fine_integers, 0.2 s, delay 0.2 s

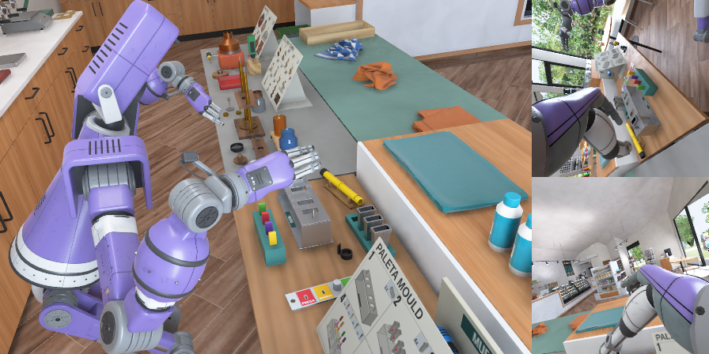R 409 -384 481, 55 72 -43, 83 -38 42, 96, tips 15 -12 123, 21 106 124, 4 106 125, -13 107 122. L 414 291 294, 64 0 -77, 0 100 0, 20, tips 15 -23 124, 15 -71 125, 7 -43 74, -10 -40 66. Base. Camera 169 -1108 926, 23 82 -53, 95 -32 -8
40936,-38388,48076,-18954,-15983,-15253,9600,1494,-1203,12306,2111,10564,12424,395,10632,12533,-1254,10668,12163,41399,29097,29385,-46,24427,12,1967,1484,-2254,12387,1510,-7109,12529,663,-4333,7443,-974,-3994,6577,0,0,0

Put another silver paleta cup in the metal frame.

41059,-38292,48098,-18962,-15982,-15256,9600,1492,-1200,12307,2113,10562,12425,393,10631,12533,-1256,10666,12164,41550,29192,29258,-50,24455,27,1957,1479,-2247,12385,1505,-7089,12525,660,-4343,7464,-975,-3993,6587,-837,-1177,677
